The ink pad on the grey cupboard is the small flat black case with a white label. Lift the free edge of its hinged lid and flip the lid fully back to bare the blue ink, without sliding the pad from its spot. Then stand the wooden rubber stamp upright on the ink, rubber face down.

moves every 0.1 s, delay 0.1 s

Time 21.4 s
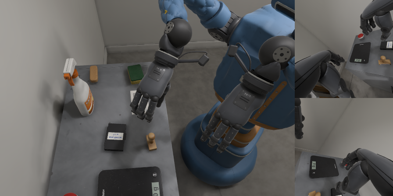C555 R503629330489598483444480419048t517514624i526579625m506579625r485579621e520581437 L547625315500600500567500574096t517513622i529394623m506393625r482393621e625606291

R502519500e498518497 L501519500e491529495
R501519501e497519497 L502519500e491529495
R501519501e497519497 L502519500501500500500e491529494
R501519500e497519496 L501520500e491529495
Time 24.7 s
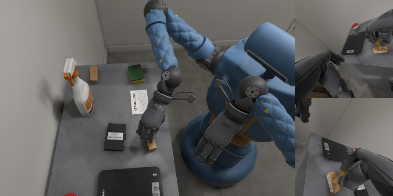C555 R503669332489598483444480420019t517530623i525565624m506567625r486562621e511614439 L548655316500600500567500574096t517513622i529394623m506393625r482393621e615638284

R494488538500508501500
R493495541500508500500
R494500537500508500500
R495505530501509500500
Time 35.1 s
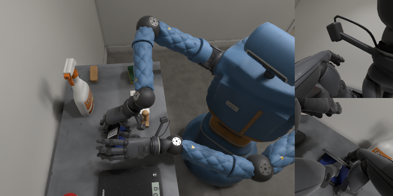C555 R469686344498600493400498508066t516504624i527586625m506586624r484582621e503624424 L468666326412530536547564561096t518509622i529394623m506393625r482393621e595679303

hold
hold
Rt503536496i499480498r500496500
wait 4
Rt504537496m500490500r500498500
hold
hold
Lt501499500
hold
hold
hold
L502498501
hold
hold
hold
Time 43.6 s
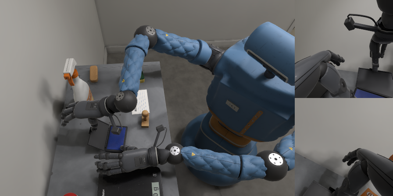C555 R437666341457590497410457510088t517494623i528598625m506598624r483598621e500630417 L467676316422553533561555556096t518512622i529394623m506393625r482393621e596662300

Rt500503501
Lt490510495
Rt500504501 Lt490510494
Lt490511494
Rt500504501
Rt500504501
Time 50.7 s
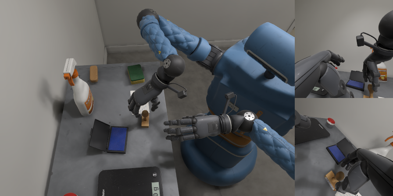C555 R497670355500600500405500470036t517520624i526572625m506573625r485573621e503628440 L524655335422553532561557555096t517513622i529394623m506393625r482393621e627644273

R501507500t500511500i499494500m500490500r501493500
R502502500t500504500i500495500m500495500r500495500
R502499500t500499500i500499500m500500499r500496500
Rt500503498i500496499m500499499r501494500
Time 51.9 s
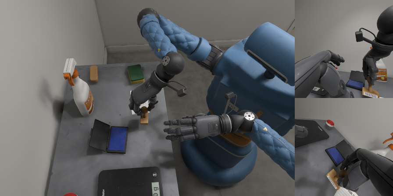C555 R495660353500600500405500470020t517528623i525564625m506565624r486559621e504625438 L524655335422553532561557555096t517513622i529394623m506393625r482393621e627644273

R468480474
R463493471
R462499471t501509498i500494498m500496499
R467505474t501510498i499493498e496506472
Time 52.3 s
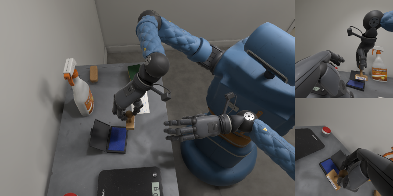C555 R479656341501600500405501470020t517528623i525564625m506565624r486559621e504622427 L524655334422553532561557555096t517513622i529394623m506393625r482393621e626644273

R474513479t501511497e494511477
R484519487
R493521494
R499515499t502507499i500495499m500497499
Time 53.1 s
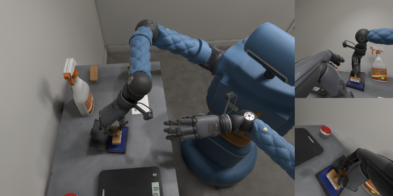C555 R470666335500600500405500470020t517527624i525564625m506565624r486559621e501627422 L524655335422553532561557555096t517513622i529394623m506393625r482393621e627644273

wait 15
Rt500508498
hold
hold
hold
hold
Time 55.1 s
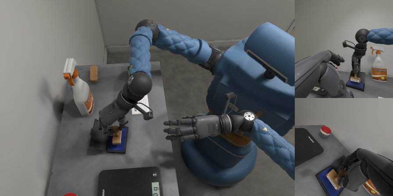C555 R470666335500600500405500470020t516528623i525564625m506565624r486559621e501627422 L524655335422553532561557555096t517513622i529394623m506393625r482393621e627644273

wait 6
R502503501
R503507501
R503507501
R502504501
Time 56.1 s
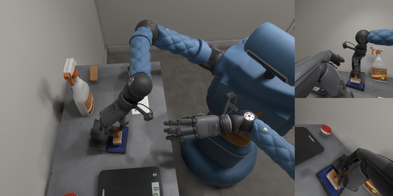C555 R471668335500600500405500470020t516528623i525564625m506565624r486559621e501627422 L524655335422553532561557555096t517513622i529394623m506393625r482393621e627644273

hold
hold
hold
hold
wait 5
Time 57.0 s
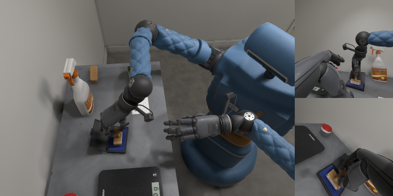C555 R471669335500600500405500470020t516528623i525564625m506565624r486559621e501628422 L524655335422553532561557555096t517513622i529394623m506393625r482393621e627644273

hold
hold
Rt502508498i500496499
hold
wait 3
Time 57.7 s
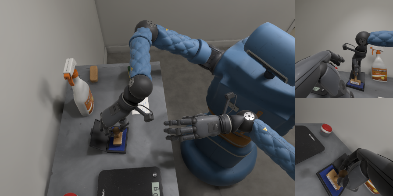C555 R471669335500600500405500470020t517528623i525564625m506565624r486559621e501628422 L524655335422553532561557555096t517513622i529394623m506393625r482393621e627644273

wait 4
R501499500t501504499i500497499m500498499
Rt500501500i500499500m500499500
Rt500499500i500501500m500501500r500501500
R502498500t500499500i500502500m500502500r500502500
R502496500t500498500i500503500m500503500r500503500
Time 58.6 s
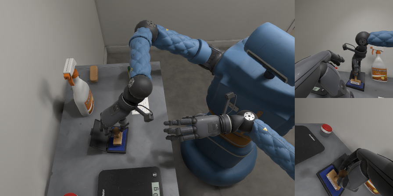C555 R471669335500600500405500470022t517526624i525565625m506565624r486559621e501628422 L524655335422553532561557555096t517513622i529394623m506393625r482393621e627644273

R502491501t500498500i500503500m500503500r500503500
R502479501t500493500i501508500m500507500r499510500
R502466501t500488500i501512500m500512500r498518500
R502456504t500484500i502516500m500516500r498517500
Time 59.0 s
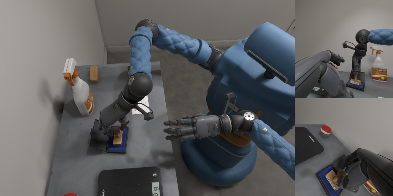C555 R471663335500600500405500470032t517522624i526571625m506571624r486566621e503625422 L524655335422553532561557555096t517513622i529394623m506393625r482393621e627644273

R503452509t500487500i501514500m500514500r498517500e508487496
R505455517
R506463525
R507475529i500501500
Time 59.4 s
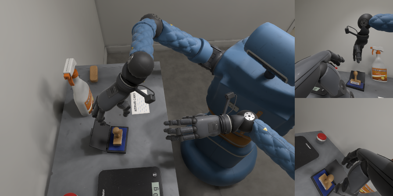C555 R472646339500600500405500470061t517508624i527586625m506586624r484585621e505620423 L524655335422553532561557555096t517513622i529394623m506393625r482393621e627644273

R507486528r500501500
R505494518
R502497507
hold
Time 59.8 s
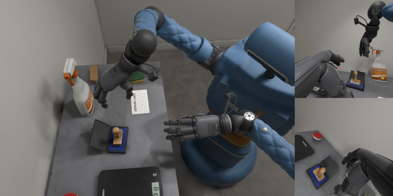C555 R474639350500600499405500470064t517507624i527587625m506587624r484587621e506619432 L524655335422553532561557555096t517513622i529394623m506393625r482393621e627644273

hold
R502498500
hold
hold
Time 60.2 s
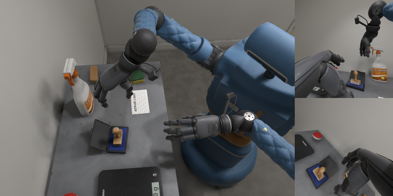C555 R474639350500600500405500470064t517507624i527587625m506587624r484587621e507619432 L524655335422553532561557555096t517513622i529394623m506393625r482393621e627644273

hold
hold
R502499500
hold
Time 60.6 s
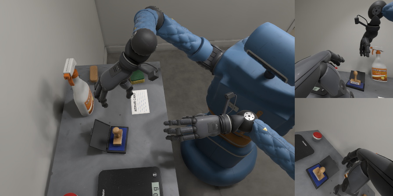C555 R474639350500600500405500470064t517507624i527587625m506587624r484587621e507619431 L524655335422553532561557555096t517513622i529394623m506393625r482393621e627644273

hold
hold
hold
hold
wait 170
done
